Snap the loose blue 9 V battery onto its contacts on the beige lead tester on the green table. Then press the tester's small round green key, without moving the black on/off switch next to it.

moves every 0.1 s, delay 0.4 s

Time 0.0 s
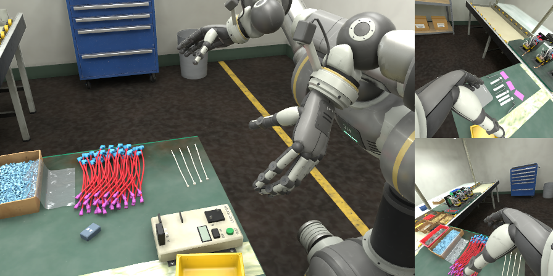C531 R489585481426560469461500592081t513490603i518589604m503590605r489590602l476588586e543552549 L517581368427563527498458591080t513510603i518411604m503411605r489410602l476412586e609558331

hold
R498505500e495505500 L498505500e502498503
R496515499500500499500e489515499 L496515499500500499500e504499507
R491527497501500496500e485522497 L495523499501500498500e504505508
R485538495502500494500e480526494 L497524499e504512506
R485538495502500494500e478526493 L502516500e507515505
R491525497501500496500e485518496 L506506502499500502500e510508507
L506498502e510499507
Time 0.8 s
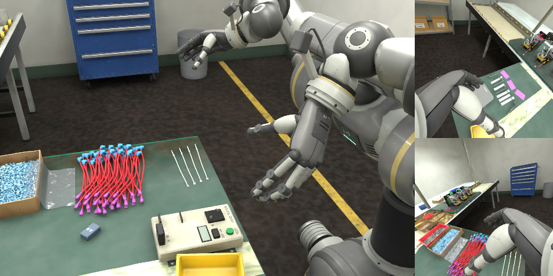C531 R487592481428563470462500592081t513490603i518589604m503590605r489590602l476588586e539558548 L516587368428564528497458591080t513510603i518411604m503411605r489410602l476412586e610559333

R501500500
L501499500500500500500
hold
hold
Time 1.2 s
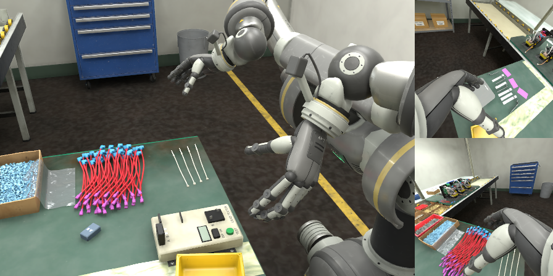C531 R482603479432567471462501592081t513490603i518589604m503590605r489590602l476588586e533565546 L516592368427563527497458591080t513510603i518411604m503411605r489410602l476412586e612563335

hold
Ri499500500m500489500r500496501
Ri497500500m500467492r500476499l501487505
Ri496500500m501452473r501449481l504461502
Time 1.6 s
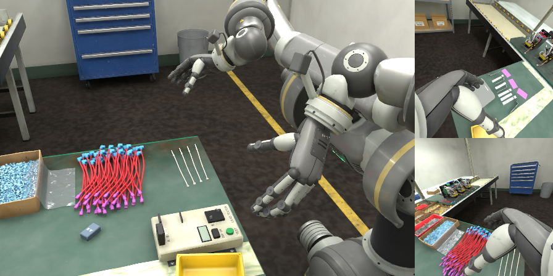C531 R482603479432567471462501592081t513490603i518589604m503590605r489590602l476588586e533565546 L517591368427563527498458591080t513510603i518411604m503411605r489410602l476412586e614562336

Ri496500500m502461461r502451459l506447481
Rm502481467r503472456l505461461
Rm501495482r502493472l503484465
Rr500500490l501499483
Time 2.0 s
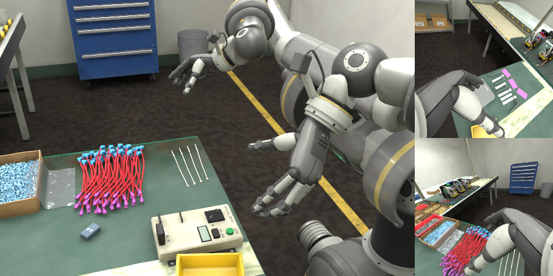C531 R482603479432567471462501592075t513490603i516589604m503566602r489574603l477580589e533565546 L517591368427563527498458591080t513510603i518411604m503411605r489410602l476412586e614562336

Rl500501494
R498503498501499500500t500502501i500493502r500500499
R492510494502498499500t500506501i500490501
R485518489502495497500t500509501i500488501
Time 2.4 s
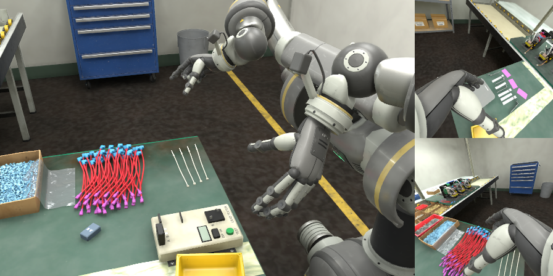C531 R482603479432567471462501592061t513489603i513589604m505537564r492534557l482532554e533565546 L517591368427563527498458591080t513510603i518411604m503411605r489410602l476412586e614562336

R477527482504492495500t500511501i500489500
R472533478505490494500t500509501i500495500
R469536475505489494500i500495500
R468536474505489494500t500505499i500496500e466515480
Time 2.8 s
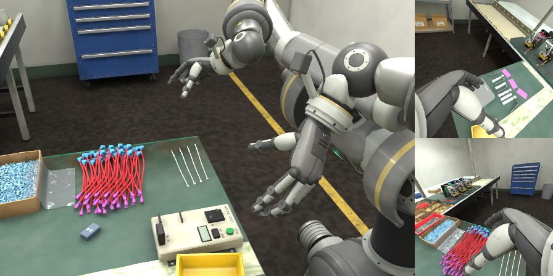C531 R480606477433569471459500591053t513492604i513580605m505536563r492534556l482533550e531565545 L517591368427563527498458591080t513510603i518411604m503411605r489410602l476412586e614562336

R468536474506489494500t500503500i500498500e463523481
R467537474506489494500t500512500i501485499m500500498r500500499l500500499e464528482
R468536474505488494500t500498499i500499500m500500499r500501500e468531484
R469537475505489494500t500499499m500500501r500501500e469536484
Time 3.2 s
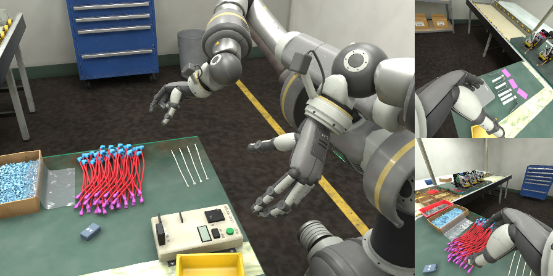C531 R468620467445576467446498584038t513503605i513572605m505536563r492534556l482533550e521565537 L517591368427563527498458591080t513510603i518411604m503411605r489410602l476412586e614562336

R469538476505489494500t500500499m500500501r500500501e473532481 Le499500500
R469539475505489494500t500502500l501500500e477530481
R471539475504489495500e479530478
R473539477504490495500e481533479 L500501500
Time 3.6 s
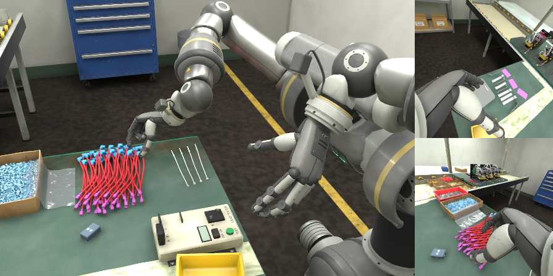C531 R455636456458584466432497574029t513509605i513565605m505536561r492534555l482533550e506577528 L517591368427563527498458591080t513510603i518411604m503411605r489410602l476412586e614562336

R475536480504492495500e485529481
R479530484503493496500e488528482
R486521488502495498500e492522488
R492515494501497499500e495514491
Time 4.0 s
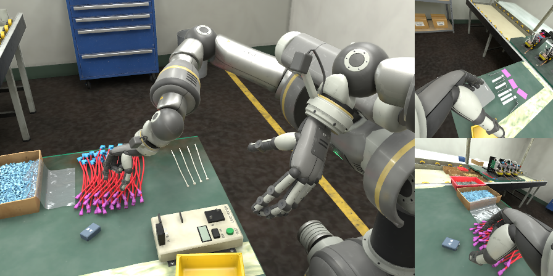C531 R442654445472590466421498562031t513509605i513569605m505536562r492534556l482533550e495590519 L517591368427563527498458591080t513510603i518411604m503411605r489410602l476412586e614562335

R496507497
R499501499
R500499500500500500500
hold
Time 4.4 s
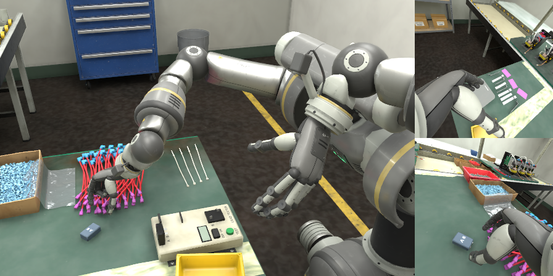C531 R434666439480593468416500555031t513509605i513569605m505536562r492534556l483533550e490602512 L517591368427563527498458591080t513510603i518411604m503411605r489410602l476412586e613562335

hold
R497505497t500502500i500497500
R493511493t500505500i500496500
R491517491i500496500e496515490
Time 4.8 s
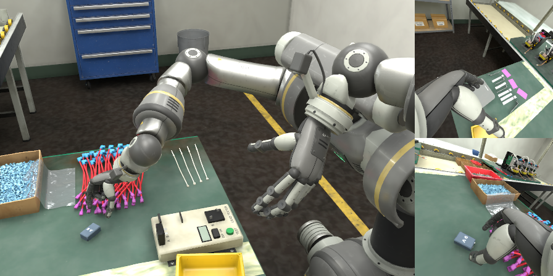C531 R434667438480593468416500554031t513509605i513569605m505536562r492534556l483533550e489603511 L517591368427563527498458591080t513510603i518411604m503411605r489410602l476412586e613562335

R491519491t500505500i500496500r500500499e496522491
R494517493t499500500i500499500e497523494
R496513496t500502500i500497500e498520497
R498510498t500508499i500492499m500500498r500500499l500500499e499516498
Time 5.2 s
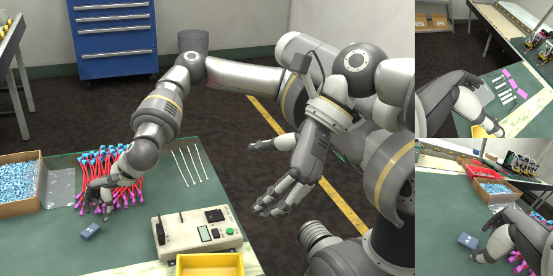C531 R432670436480593468416500554027t513512605i513566605m505536562r492534556l483533550e488605509 L517591368427563527498458591080t513510603i518411604m503411605r489410602l476412586e613562335

R499507499t500503500i500497500m500501500r500500501l500500501e500511500
R500504500t500504500i500496500m500500501l500500501e500506500
R500503500t500503500i500496500m500500501e500503500
Rt500504500e500502500
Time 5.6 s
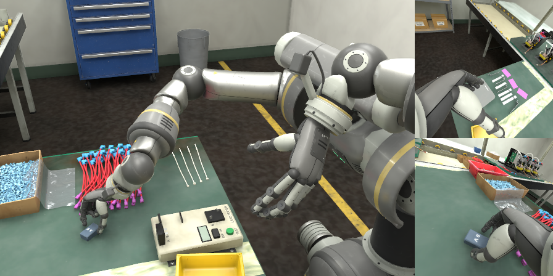C531 R429676434480593468416500554022t513515605i513563605m505536562r492534555l483533550e487614506 L517591368427563527498458591080t513510603i518411604m503411605r489410602l476412586e613562335

Rt500505500i500495500r500500499
Rt500503499i500497499
Rt500508498i501492498m500500498r500500498l500500498
Rt501514496i502487496m500500497r500500497
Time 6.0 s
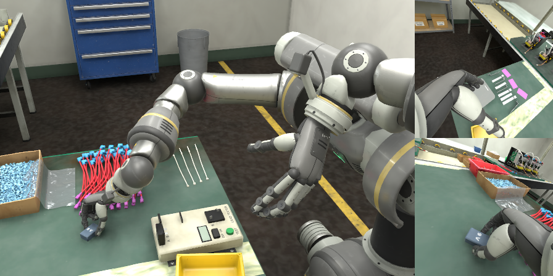C531 R429678434480593468416500554014t513520605i513557605m505537562r492534556l482533550e487617506 L517591368427563527498458591080t513510603i518411604m503411605r489410602l476412586e613562335

Rt501515496i502486496
R501499500500499500500t501515496i502486496m500500497r500500498l501500498
R501492500500496500500r500500498
R502484500500493500500m500500497r500500498l501500498
R505478500500489500500r500500498l500500498
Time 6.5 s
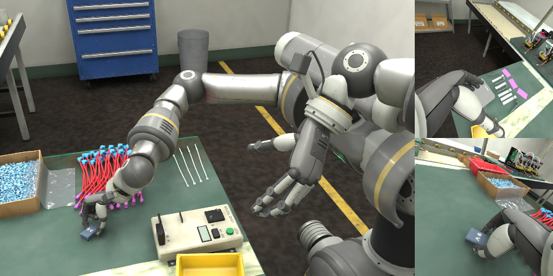C531 R429678434480593468416500554012t513522604i513556605m505537560r492534554l482533549e487617506 L517591368427563527498458591080t513510603i518411604m503411605r489410602l476412586e613562335

R507477501500485500500
R508479501500483500500m500500498r500500498l500500498
R509482501500482500500
R510485500500482500500
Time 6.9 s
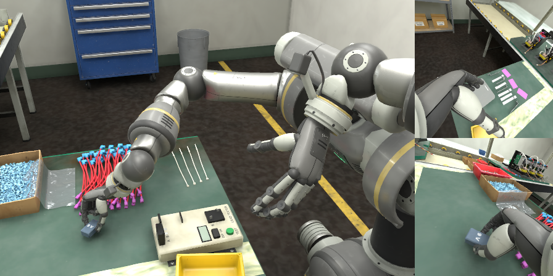C531 R430674434483593467412500547012t512522604i513555605m505537557r492534551l483533546e487615508 L517591368427563527498458591080t513510603i518411604m503411605r489410602l476412586e613562335

R511488500500482500500t502515496m500501498r499501498l500501499
R511489501500482500500
R511491501500482500500
R510492500499482500500e506500514
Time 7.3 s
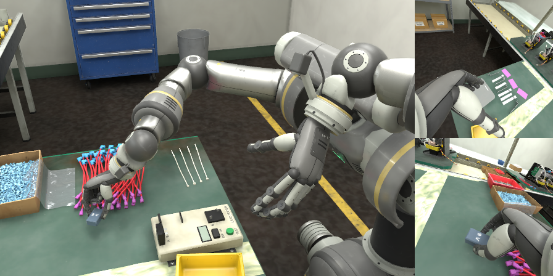C531 R434665434491593464403500523012t512522604i513555605m505537555r492533549l482533544e490610516 L517591368427563527498458591080t513510603i518411604m503411605r489410602l476412586e613562335

R511493500499482500500e506501513
R511494500500482500500e505499511
R511493500500482500500
R512495500500482500500
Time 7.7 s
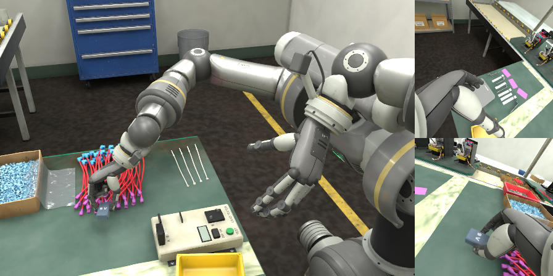C531 R439661434501593463400500496012t513522604i513556605m505538553r491534548l482534544e493608523 L517591368427563527498458591080t513510603i518411604m503411605r489410602l476412586e613562335

R512495500500481500500
R512496500500481500500
R512497500500482500500
R512498500500482500500
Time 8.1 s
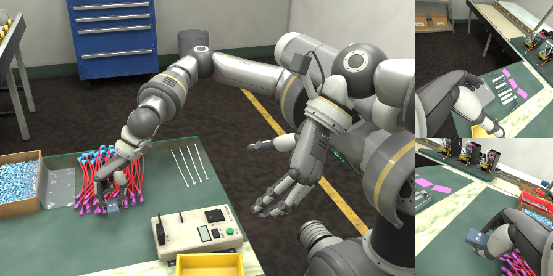C531 R444658434511593464405500470012t513522604i513556605m505538553r491534548l482534544e495607528 L517591368427563527498458591080t513510603i518411604m503411605r489410602l476412586e613562335

R512497500500482500500
R513498500500482500500
R513499500500481500500
R513499500500481500500
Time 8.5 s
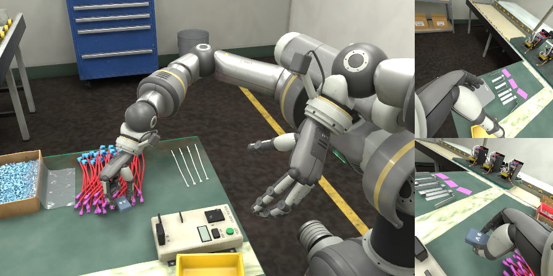C531 R450657434521593469417500445012t513522604i513556605m505538553r491534548l482534544e496607531 L517591368427563527498458591080t513510603i518411604m503411605r489410602l476412586e613562335

R513500499500482500500
R513500499501482500500e498510497
R513501499501482500500
R513501500500482500500
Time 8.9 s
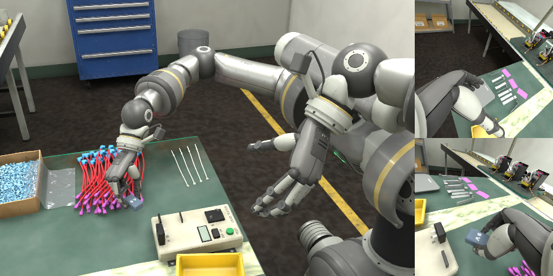C531 R456656434529593475435500424012t513522604i513556605m505538553r491534548l482534544e496609531 L517591368427563527498458591080t513510603i518411604m503411605r489410602l476412586e613562335

R513502500500481500500
R513502499500481500500
R514503499500482500500
R514503499500482500500
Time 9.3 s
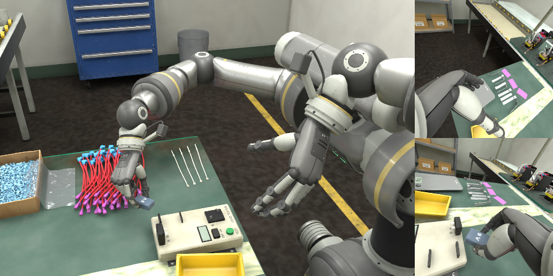C531 R462656434534593485458500409012t513522604i513556605m505538553r491534548l482534544e495613530 L517591368427563527498458591080t513510603i518411604m503411605r489410602l476412586e613562335

R513504499500482500500
R514506499500482499500
R514507500500482499500
R512507500500484500500
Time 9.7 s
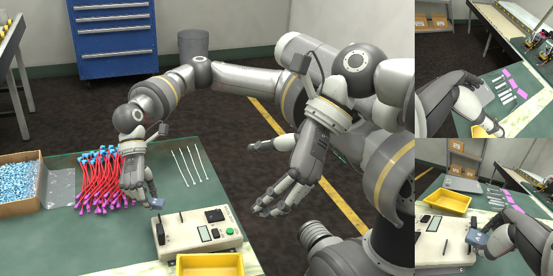C531 R468657434537593494484500401012t513522604i513556605m505538553r491534548l482534544e494615527 L517591368427563527498458591080t513510603i518411604m503411605r489410602l476412586e613562335

R511509499500487500500
R508509499501490500500
R505508500501493500500
R502504500
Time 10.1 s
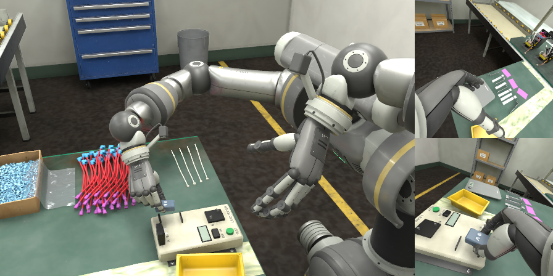C531 R474660434538593504511500401012t513522604i513556605m505538553r491534548l482534544e492617523 L517591368427563527498458591080t513510603i518411604m503411605r489410602l476412586e613562335

R501502500500499500500
hold
Rt503514496r500501499l500501499
hold
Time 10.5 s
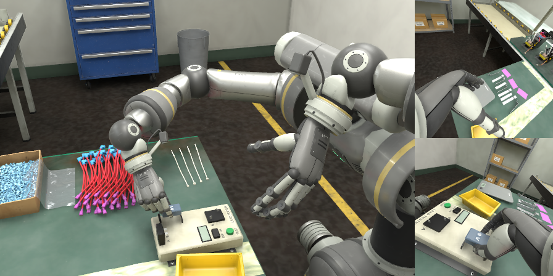C531 R477663434537592510524501403012t513522604i513556605m505538553r491534548l482534544e491619520 L517591368427563527498458591080t513510603i518411604m503411605r489410602l476412586e613562335

R499502501
R498504501500501500500
R497506501
R498507500
